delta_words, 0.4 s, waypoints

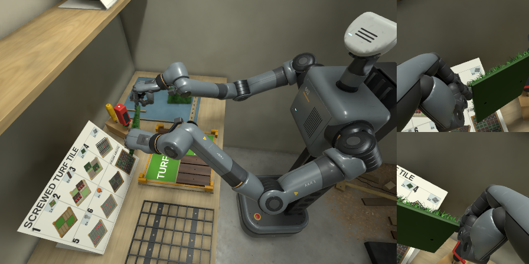R -256 582 619, -42 88 -23, -90 -42 5, 0, tips 23 44 81, 24 49 124, 6 44 75, -13 40 67. L -226 587 441, -37 83 40, 90 43 -5, 0, tips 23 -44 80, 24 -49 124, 6 -44 75, -13 -40 67. Base. Camera 1726, 0 77 63, 100 0 0

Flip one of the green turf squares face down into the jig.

R near 3 tipaway 0t500501500i500503500m500500500r500499500 L away 4 tipaway 0t500500500i501494501m500500500r500501500 B511500482
